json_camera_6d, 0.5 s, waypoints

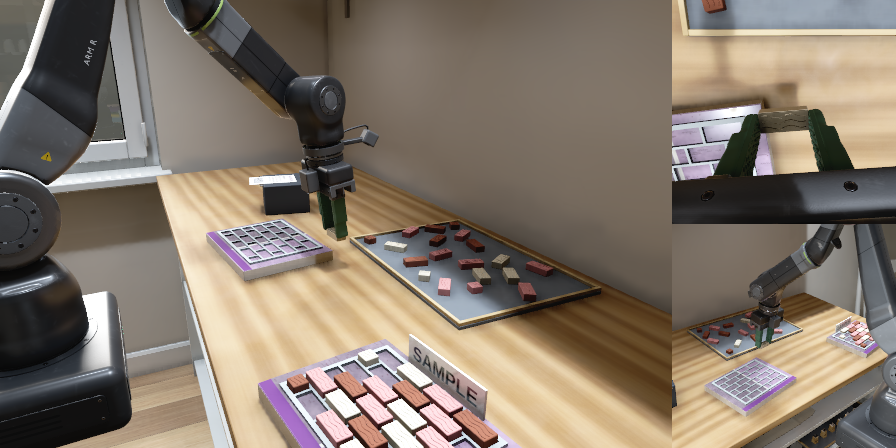R -2 4 886, 13 92 37, 46 28 -84, 40. Base. Camera 370, -2 -95 -32
{"arm": {"position": [-0.002, 0.004, 0.886], "rotation": [0.879, -0.282, 0.384, 0.458, 0.278, -0.845], "gripper": 0.040}, "base": [0.000, 0.000, 0.000]}

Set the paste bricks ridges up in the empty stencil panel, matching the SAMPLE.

{"arm": {"position": [-0.111, 0.007, 0.921], "rotation": [0.862, -0.288, 0.417, 0.492, 0.274, -0.827], "gripper": 0.001}, "base": [0.000, 0.000, 0.000]}
